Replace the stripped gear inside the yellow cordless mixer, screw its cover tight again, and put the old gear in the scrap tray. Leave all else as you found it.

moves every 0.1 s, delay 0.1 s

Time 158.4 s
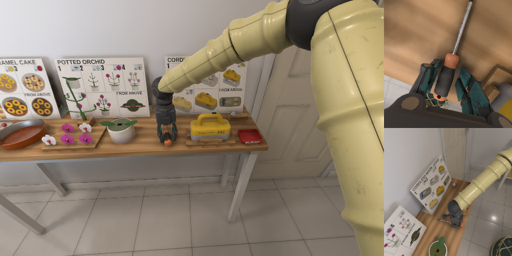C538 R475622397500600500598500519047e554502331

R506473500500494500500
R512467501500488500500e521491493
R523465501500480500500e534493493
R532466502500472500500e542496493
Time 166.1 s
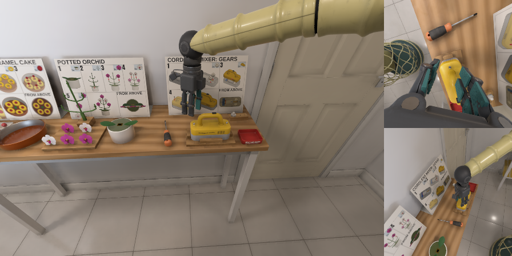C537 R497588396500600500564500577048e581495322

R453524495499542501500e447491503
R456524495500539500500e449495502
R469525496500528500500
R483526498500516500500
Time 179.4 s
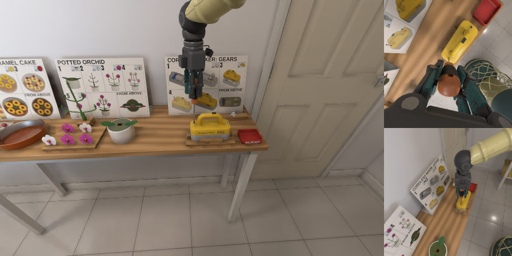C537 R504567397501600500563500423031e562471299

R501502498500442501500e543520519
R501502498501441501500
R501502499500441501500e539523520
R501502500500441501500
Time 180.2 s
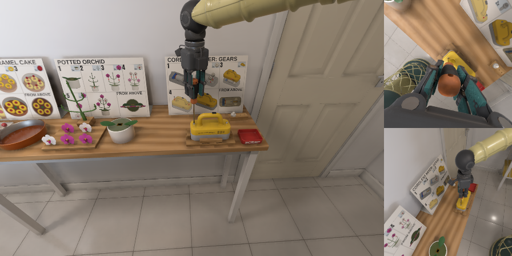C537 R505567397501600501574499568031e589490314

R501501501500443501500
R500501501500443501500e518527516
R499501501500444501500
R500501501500444500500e514526515
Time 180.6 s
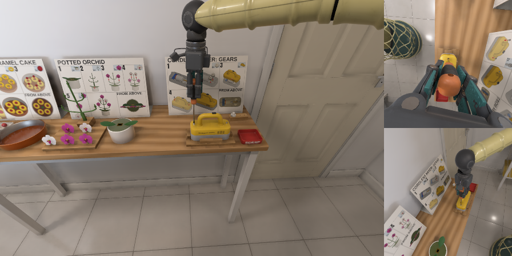C538 R505567397500600501488499599031e597500320

R500501500500444500500
R499501500500445500500e511524512
R499501500501445500500
R500501500501445500500e508523511
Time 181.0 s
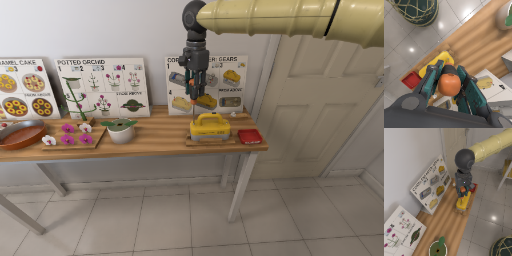C538 R505567398500600501425500566031e601509325

R500501500501446500500
R500497500500456500500e505517508
R500490501500477500500
R500486501500504500500
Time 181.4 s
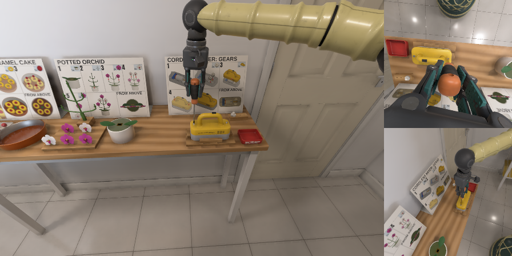C538 R505566398500600500401500512031e603516327

R501490500500531500500e496485493
R501496499499548500500e496482491
R500500499499554501500e495480490
R500500499499555500500
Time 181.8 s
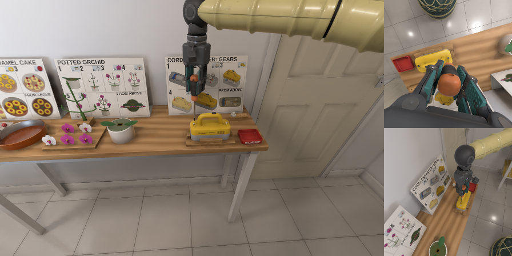C538 R506564398500600500425500566031e601509324

R500499498499555500500e492478488
R499498498500554500500
R499500499500554500500e490479487
R498499499499554500500
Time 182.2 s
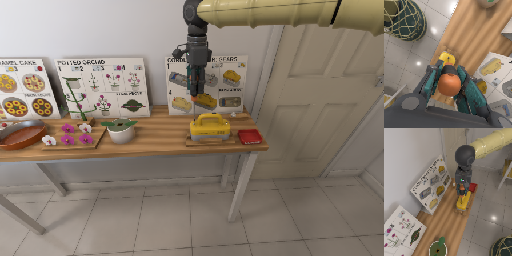C537 R506564397500600501497499600031e597499319

R498499499499556501500e486478486
R499499499499556500500
R499499498499557500500e482476485
R498499499500557500500
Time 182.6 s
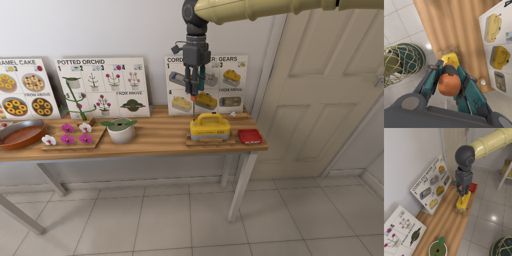C538 R505563397500600500579500561031e590489313

R498500500500557500500e477477484
R498499500499559500500
R498499500499560500500e471477483
R498499501500560500500
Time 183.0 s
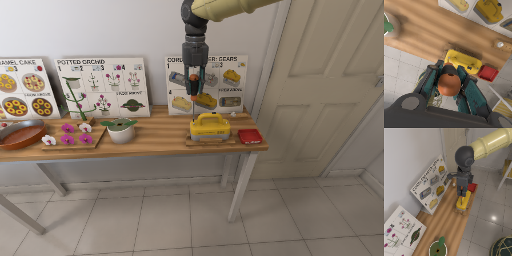C538 R505563397500600500599500488031e578479306

R499500501500560500500e467479482
R499499501500560500500
R499499502499559501500
R499499501499559501500e461486483
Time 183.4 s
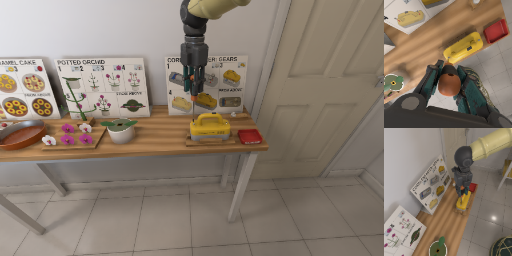C537 R504563398499600500553500415031e562470298

R500500501499560500500
R501500501500560499500e456490483
R500499501500548499500
R500500500500525500500
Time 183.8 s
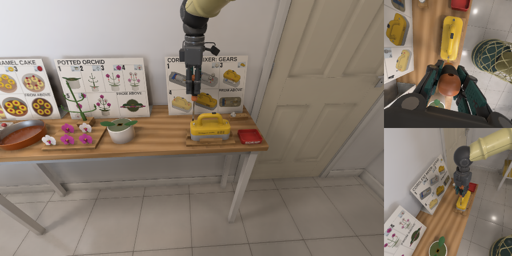C537 R505563398500600500472500404031e545466292

hold
hold
hold
hold
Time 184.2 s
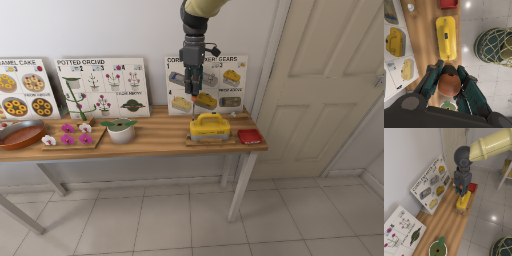C538 R505563398500600500466500406031e544466291

hold
hold
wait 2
R500504500
R502508500
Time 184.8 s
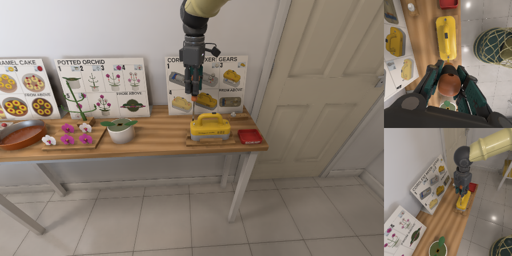C537 R505564398500600500467500406031e544466292

R502510500
R500509500500496500500
R499506499500476500500
R499506500500454500500e536508516
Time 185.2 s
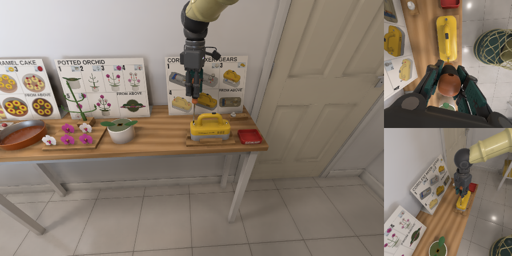C537 R505566398500600501480501402031e546467294

R500506501500443500500e547513521
R500506501500441501500e547516522
R499506500500440501500e543518521
R498505500500440500500e540519520
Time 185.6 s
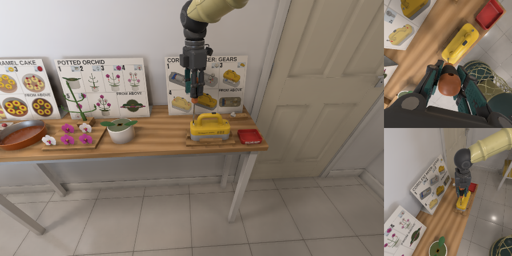C537 R505566398501600500561500421031e564472301

R498505500500440501500e539521521
R499505500500441501500e538523520
R500505500501441502500e536525520
R500505500500441502500e534526519
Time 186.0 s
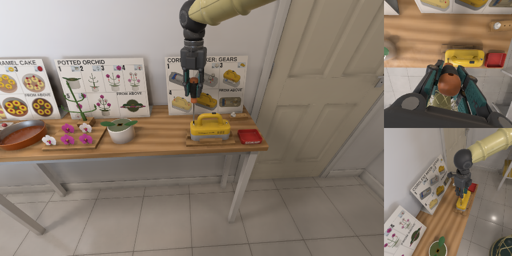C537 R505566398501600501600499497031e579481308

R500505500500440501500e531527519
R500505500500440501500e529527518
R500505500500442501500e526527517
R500504500500443501500e523527516
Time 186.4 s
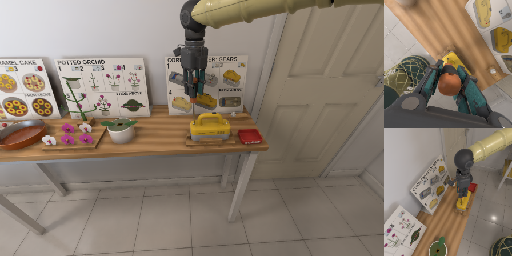C537 R505566398501600501566499575031e590491315

R500504500500443501500e521527516
R501504500500443501500e519526515
R501504500500444501500e517526514
R500504500501444500500e514526513
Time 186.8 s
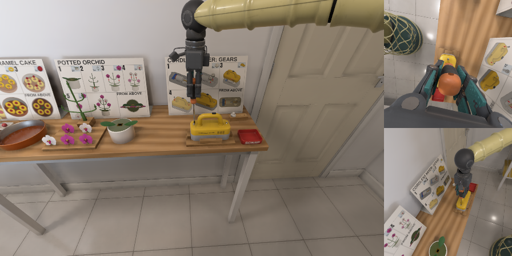C537 R505567398500600500489500599031e597501321

R500504501501444500500e512525513
R500504501501445500500e511523512
R500504501501458501500e508518509
R500504501501479501500
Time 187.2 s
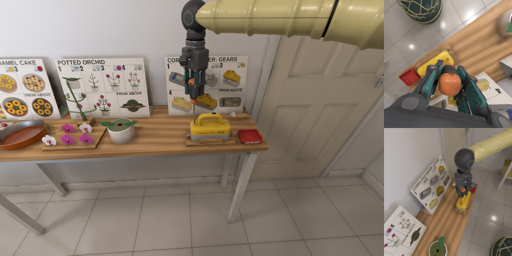C537 R505567398500600500424500565031e601510325

hold
hold
R499500501
R500495501
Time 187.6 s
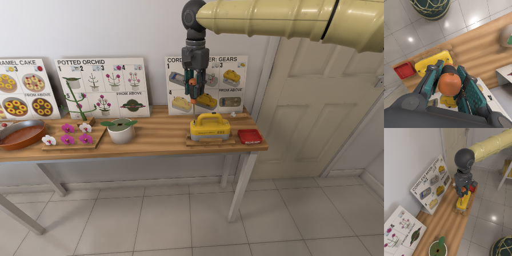C538 R505566398500600500421500561031e601510325

R500492500
R500490499
R498491501500503500500
R494492505499509500500
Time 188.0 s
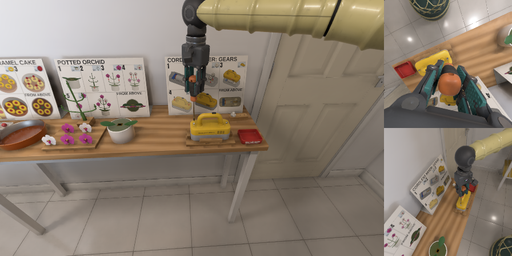C537 R505563398499600501422499562031e601509325

R485498514499523500500e478494506
R475505522500538500500e466494509
R471512526500545500500e460494510
R472514525500545500500e460496509
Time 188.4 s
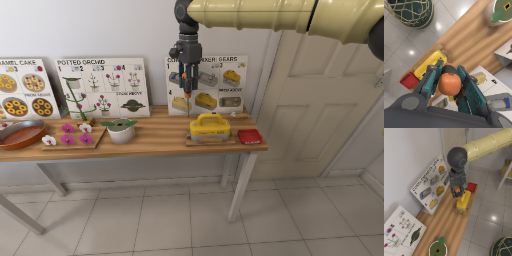C538 R495565408500600500468500595031e588506328

R473514525500546500500e459497509
R473514525500546500500e459499508
R472514525500546500500e458501508
R473515525500546500500e457504507
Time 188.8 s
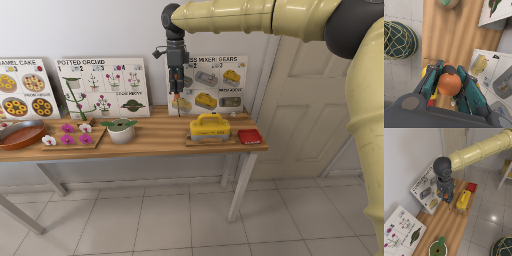C538 R485571417500600500527500596031e570507332

R473515525500546500500e456506506
R473515525500546500500e456510507
R473514525500546500500e456513507
R474515524501544500500e457515507
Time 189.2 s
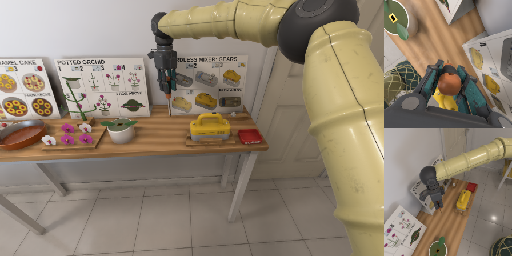C538 R474577429500600499582501557031e550511337

R478516520501536500500
R484518514501526500500
R493516507501514500500
R499512502
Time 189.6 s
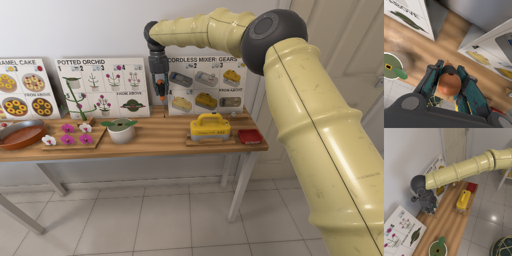C538 R467584435500600500598500520031e539517339

R500506500500501501500
hold
hold
R500499499
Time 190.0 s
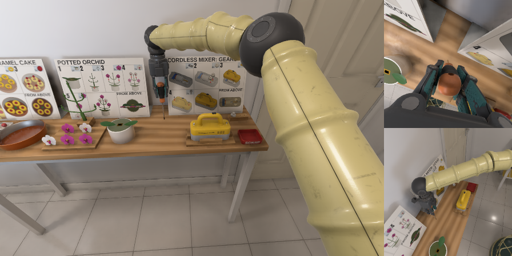C538 R467586435500600500598500519031e539517339

hold
hold
hold
R501499500
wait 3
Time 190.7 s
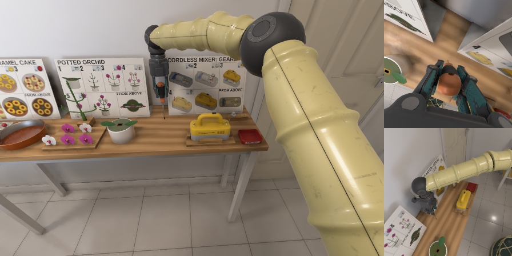C538 R467586435500600500598500519031e539517339

R500500500500500500505
R500502500
R500504499500500500507
R500504499
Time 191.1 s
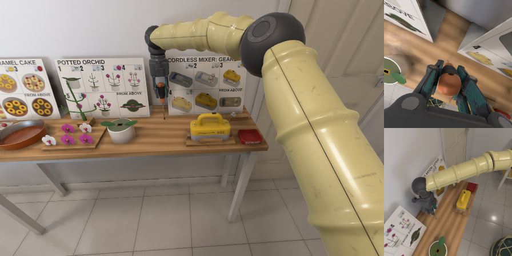C538 R467587435500600500598500519031e539517339

R500504500
R500504500
R500505500
R500500500
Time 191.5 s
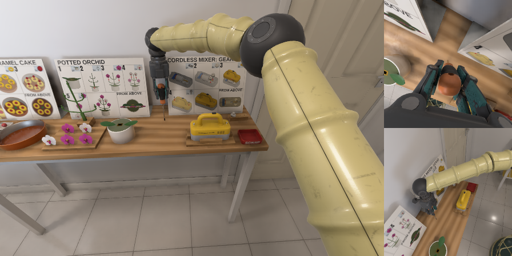C537 R467588435499600501598500519031e539518340

hold
hold
hold
hold
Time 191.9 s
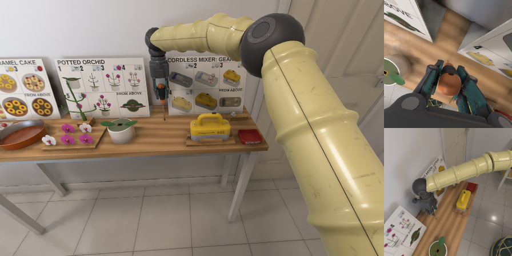C537 R467588435500600501598500519031e539518339

hold
R501501493
R502502485499499499500
R504504479
R505506477
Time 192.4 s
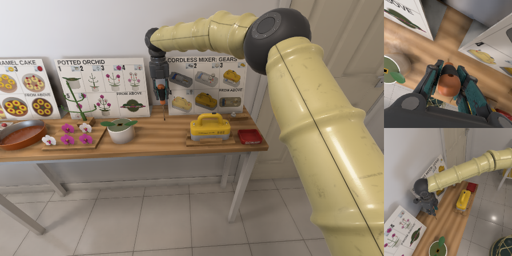C537 R468588432500600500598500520032e543513338

R506509473
R507512470e520484491
R508517468e521486492
R508520468e519487492
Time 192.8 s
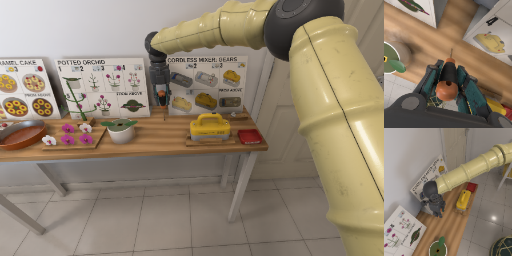C537 R471592418500600501598500520031e551505333

R507523469
R506523470
R506526473
R505529477
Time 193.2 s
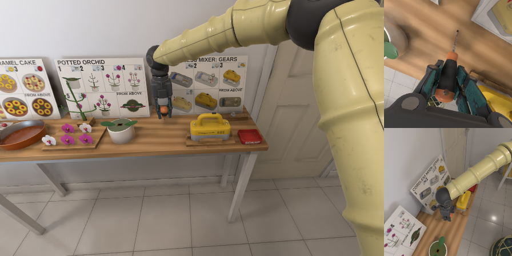C537 R473601406500600500598500520031e556501330

R504530481e506503502
R503529485e505506504
R502527489e502507505
R502525492
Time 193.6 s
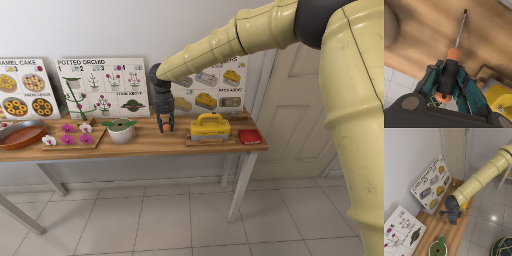C538 R475614399500600500598500520031e558503331

R501521495
R500516497500500500516
R500508498
R500503499
